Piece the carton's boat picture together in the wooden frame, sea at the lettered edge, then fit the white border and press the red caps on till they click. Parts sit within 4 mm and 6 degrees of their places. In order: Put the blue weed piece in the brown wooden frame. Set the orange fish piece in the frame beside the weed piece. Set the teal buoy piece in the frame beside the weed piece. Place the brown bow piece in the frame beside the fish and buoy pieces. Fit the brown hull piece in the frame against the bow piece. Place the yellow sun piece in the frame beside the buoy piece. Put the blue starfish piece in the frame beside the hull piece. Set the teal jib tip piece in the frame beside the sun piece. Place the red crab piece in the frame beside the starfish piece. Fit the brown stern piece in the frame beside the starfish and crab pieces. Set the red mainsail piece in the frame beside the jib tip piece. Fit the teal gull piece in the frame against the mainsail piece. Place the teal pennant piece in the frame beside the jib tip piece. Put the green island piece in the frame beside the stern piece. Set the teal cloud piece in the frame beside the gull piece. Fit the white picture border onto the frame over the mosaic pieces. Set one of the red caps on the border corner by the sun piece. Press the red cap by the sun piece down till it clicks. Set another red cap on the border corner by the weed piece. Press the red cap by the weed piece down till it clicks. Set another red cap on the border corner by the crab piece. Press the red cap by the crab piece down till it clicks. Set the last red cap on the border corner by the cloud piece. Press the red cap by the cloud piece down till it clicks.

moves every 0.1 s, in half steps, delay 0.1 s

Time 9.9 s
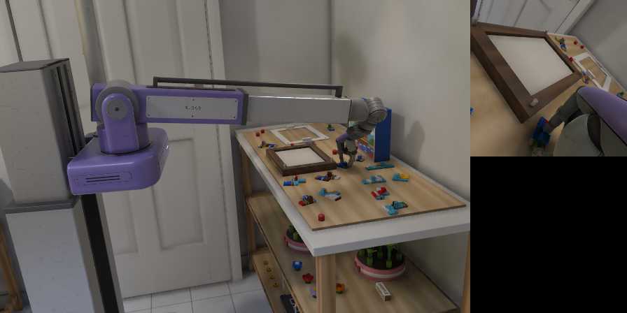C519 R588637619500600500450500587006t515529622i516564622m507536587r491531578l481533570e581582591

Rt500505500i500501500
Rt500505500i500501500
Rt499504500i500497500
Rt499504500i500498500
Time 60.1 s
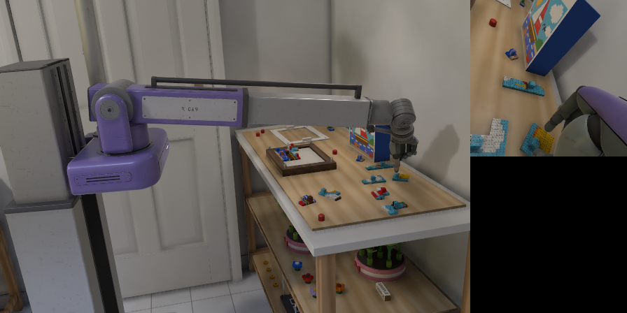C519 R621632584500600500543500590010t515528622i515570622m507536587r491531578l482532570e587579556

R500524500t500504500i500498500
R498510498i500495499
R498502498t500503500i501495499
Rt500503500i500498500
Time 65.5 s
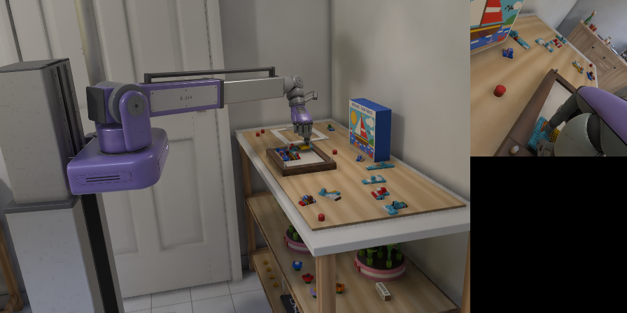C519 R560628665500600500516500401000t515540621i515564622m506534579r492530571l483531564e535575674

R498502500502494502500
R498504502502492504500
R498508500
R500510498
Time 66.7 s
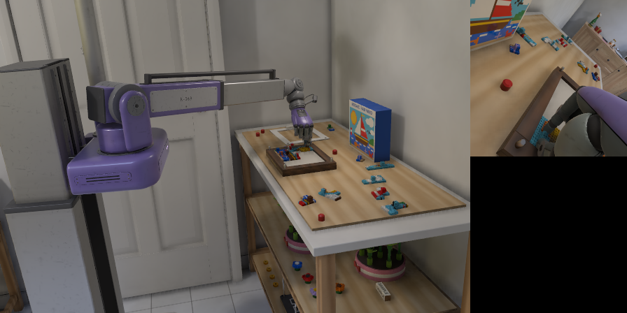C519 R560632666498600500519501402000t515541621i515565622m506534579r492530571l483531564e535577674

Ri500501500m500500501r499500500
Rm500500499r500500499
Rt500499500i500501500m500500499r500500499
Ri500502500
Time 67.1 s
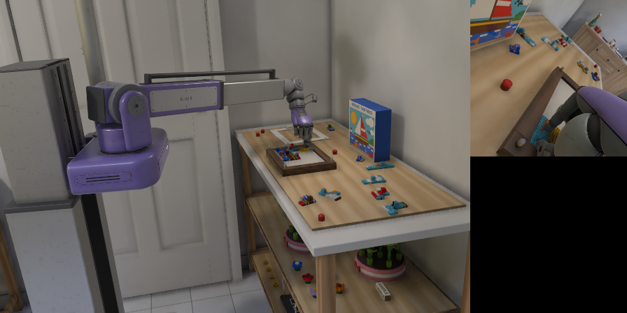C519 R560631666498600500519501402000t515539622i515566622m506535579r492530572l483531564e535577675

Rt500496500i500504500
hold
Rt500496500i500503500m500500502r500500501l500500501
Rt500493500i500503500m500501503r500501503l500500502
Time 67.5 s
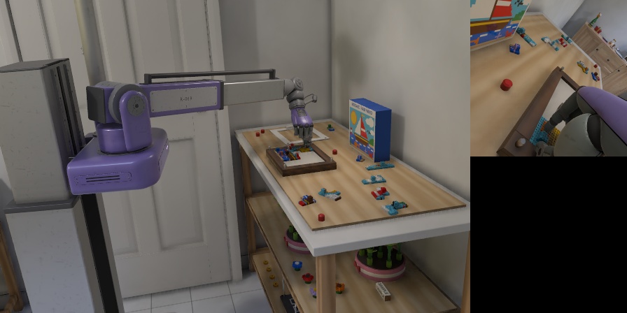C519 R560631666498600500519501402002t515535622i516570622m506535580r492530572l483531564e535577675

Rt500491500m500501503
Rm500501503r499501503l500501502
Rm500501503r499501503l500501502
Ri500499500l500501502
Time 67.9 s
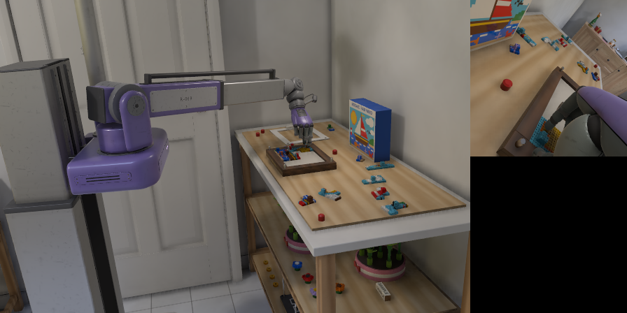C519 R560631666498600500519501402011t515527622i516572622m507536583r491531575l482532566e535577675

Rm500500502r500500502l500500504
Ri500498500m500500502r500500501l500500502
Ri499498500l500500502
Rl500500502
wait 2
R498486498
R503472494
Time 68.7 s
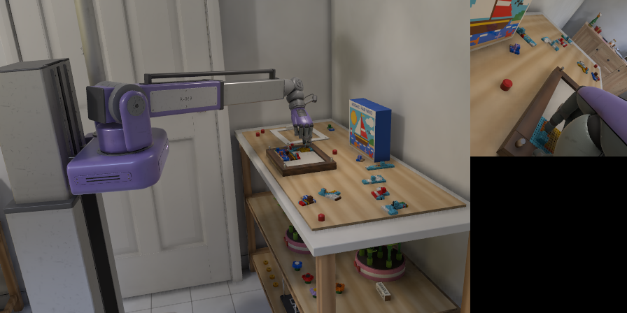C519 R560631666498600500519501402011t515527622i515569622m507536586r491531578l482532570e535577675

R522458482500490498500
R546454464500480498500
R571466444500468498500
R589482430500460498500
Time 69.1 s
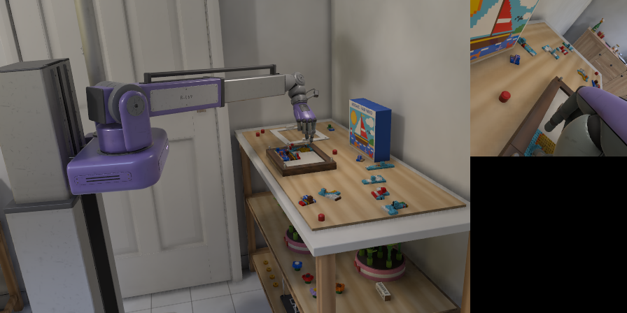C519 R564625663498600500525501403011t515527622i515569622m507536586r491531578l482532570e536572671

R597492425500456498500
R602496423500454498500
R602498423500454498500
R598504423500454496500
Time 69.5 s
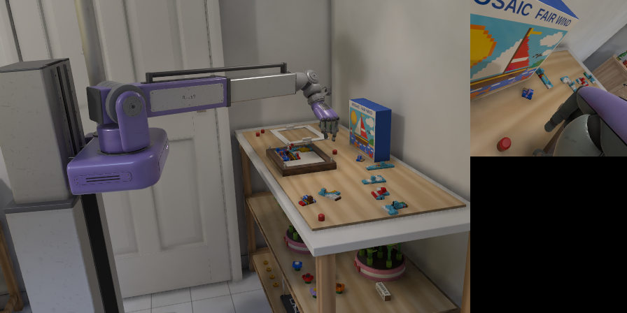C519 R585623648498600500555501416011t515527622i515569622m507536586r491531578l482532570e549570651

R587516430500460496500
R572528440500466496500
R546532464500478498500
R522530480500488498500
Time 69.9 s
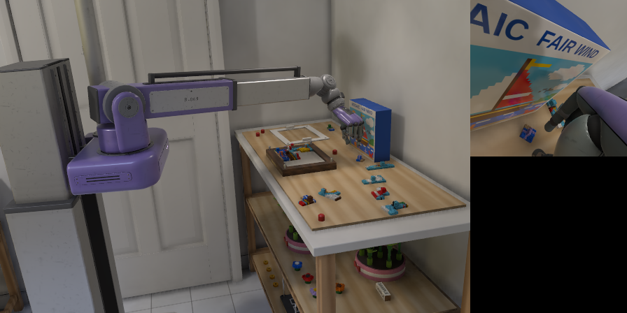C519 R600626636499600500573500431011t515527622i515569622m507536586r491531578l482532570e556573639

R507518495
R500506496
hold
hold
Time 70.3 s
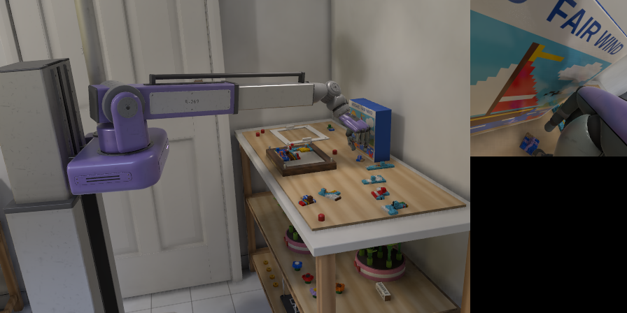C519 R603630634500600500576500435011t515527622i515569622m507536586r491531578l482532570e558576636

R500514500t500502500i500501500
R500530502502498500500t500504500i500499500
R500532502
R498522500t500503500i500499500
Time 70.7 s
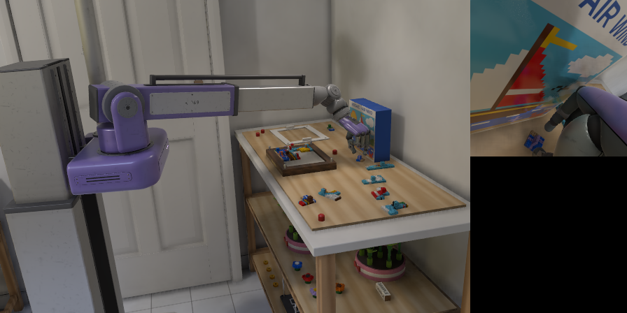C519 R603634634500600500577500436008t515529622i515569622m507536587r491531578l482532570e558579636

R498510500t500503500
R498504500t500503500
Rt500503500
Rt500503500
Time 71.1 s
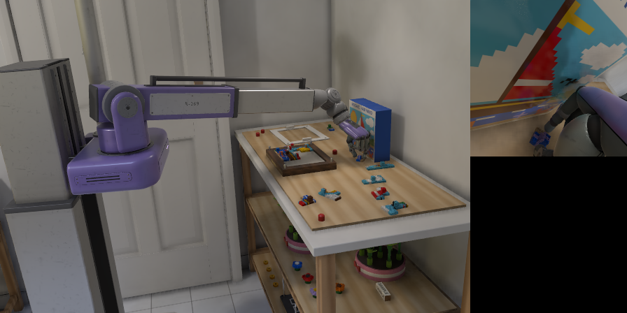C519 R603637635500600500577500436004t515534622i515569622m507536587r491531578l482532570e558582636

Rt499503500
Rt499503500
Ri500504500
Rt500502500
Rt500502500i500504500
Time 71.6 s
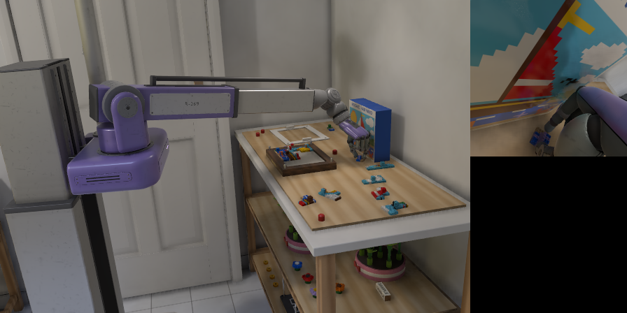C519 R603637635500600500577500436001t515537622i515569622m507536587r491531578l482532570e558582636

Rt500503500i500503500
Ri500503500
Rt500503500i500503500
Ri500503500
Rt500503500
Rt500503500
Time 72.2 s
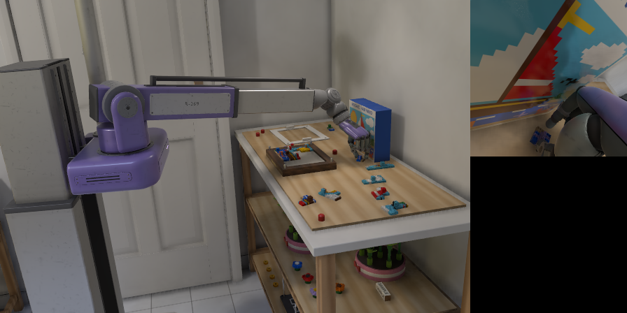C519 R603637635500600500577500436002t515540622i515576623m506537587r491531578l482532570e558582636

Rt500503500
Rt500504500
Rt500503498i500497500m500499499r500500499l500501500
Rt500501499i500500501m500499500
Rt500504499i500497500
Rt500503500i500496500
Ri500493500
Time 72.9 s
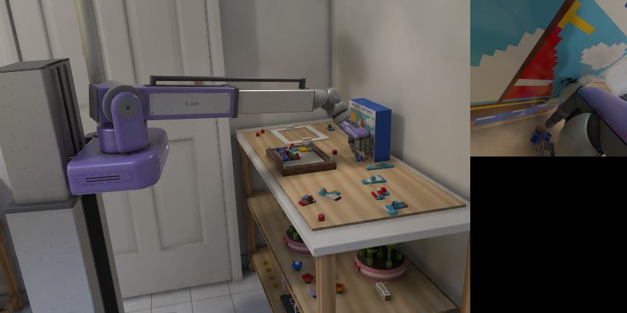C519 R603637635500600500577500436000t515540623i515574623m506537587r491531578l482533570e558582636

Rt500504499i500497500
Ri500496500
Rt500489499i500496500
Rt500486499i500499500
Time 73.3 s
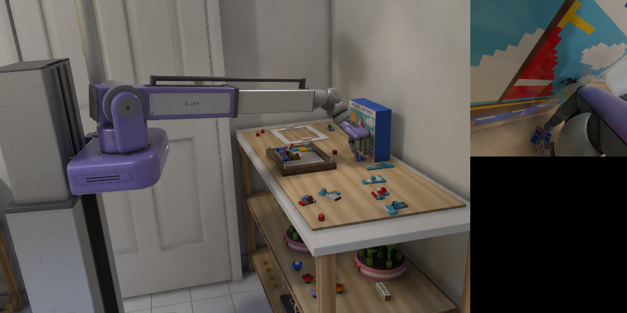C519 R603637635500600500577500436000t516540623i515569623m506537587r491531578l482533570e558582636

hold
hold
hold
hold
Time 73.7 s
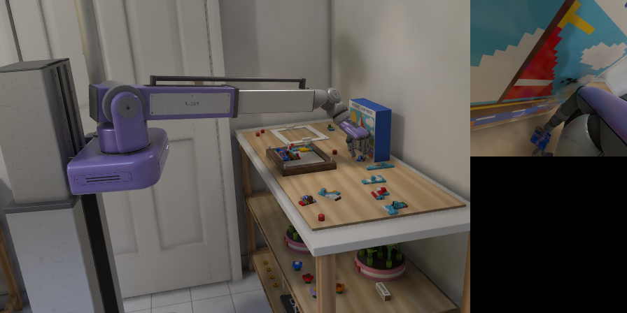C519 R603637635500600500577500436010t515527622i515568623m506536587r491531578l482533570e558582636

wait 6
R498482498
R498464498500500498500
R498434496504500496500
R496420496509500491500
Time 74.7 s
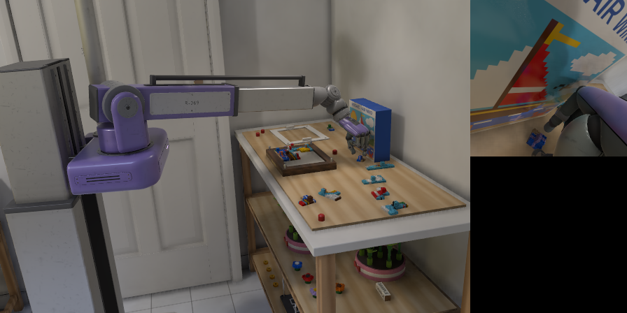C519 R603631635501600501577500436011t515526622i515568623m506536587r491531578l482533570e557577636

R495452493520500484500
R495498493526500478500
R497532494522500482500
R496534498
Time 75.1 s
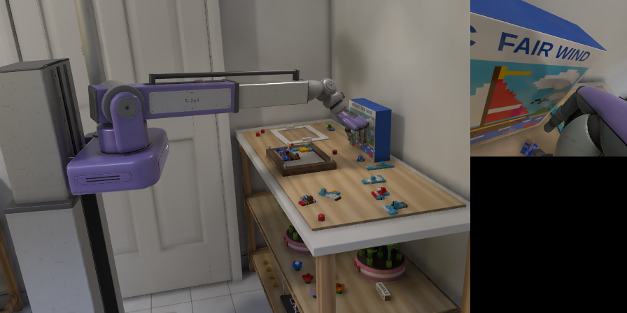C519 R603626634511598513577500436011t515526622i515568623m506536587r491531578l482533570e553573631

R498522498
hold
hold
hold
R500512498t500502500i500497500
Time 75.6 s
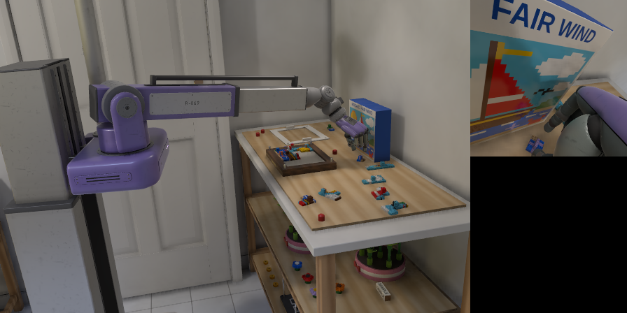C519 R603630634514598516577500436011t515526622i515568623m506536587r491531578l482533570e551578629

R500528496t499505500i500494499
R500532496500498500500
R498524496t500504500
R498512498t500504500i500501500
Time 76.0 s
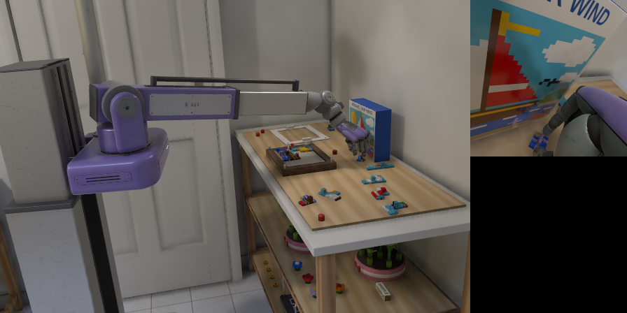C519 R604636634513598516577500437003t515531622i516563622m506536587r491531578l482533570e551583628

Rt500504500
Rt500504500
Rt500504500i500501500
Rt500504500i500503500
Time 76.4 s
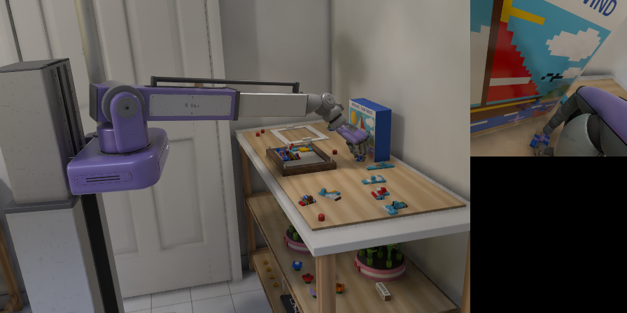C519 R604637634513598516577500437000t515536622i516564622m506536587r491531578l482533570e551584628

Rt500504500i499506501
Rt500504500i499506501
Rt500504500i500505500
Rt500504500i500502500
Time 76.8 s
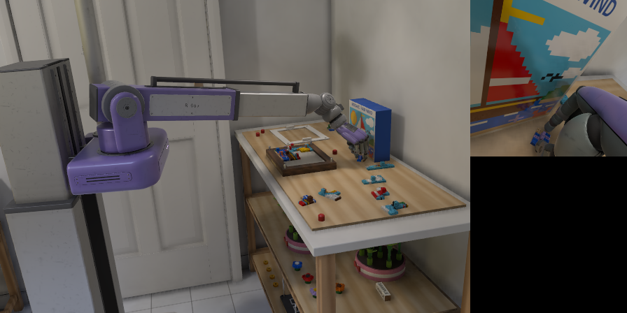C519 R604637634513598516577500437000t515539622i515570623m506536587r491531578l482533570e551584628

Rt500505500
Rt500504498i500493500m500499498r500500498l501500500
Rt500502499i500499500m500500499r500500499l501500501
Rt499504499i500497500r500500501
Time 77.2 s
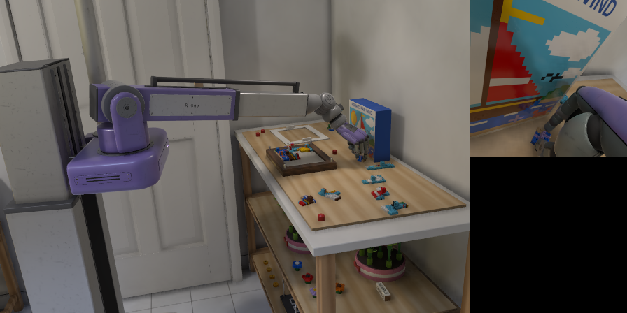C519 R604637634513598516577500437000t516540622i515568623m506537587r491531578l482532570e551584628

Ri500496500r500500501l500500501
Ri501494499m500499500
Ri501494499r500500499
Rt500505498i500497500m500499499
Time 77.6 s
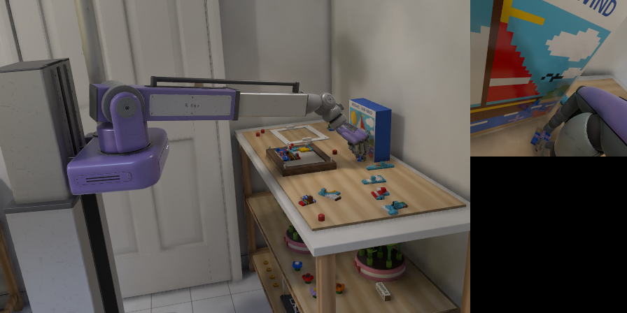C519 R604637634513598516577500437000t515540623i516564622m506537587r491531579l482532570e551584628

Rt500507497i500497500m500498496r500499496l501500498
Rl501499496
Rm500498496r500499496
Rm500498496r500499496l501499497
